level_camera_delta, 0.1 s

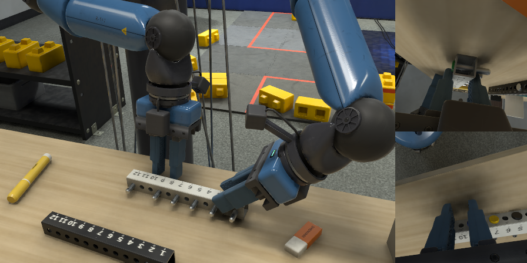R -63 408 556, -8 98 -16, 91 0 -41, 23. L 34 397 472, -68 67 30, -40 0 -92, 25. Camera 427, -2 52 86, 100 3 0

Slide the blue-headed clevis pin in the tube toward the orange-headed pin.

R509500494500500500500 L500500500500500500475
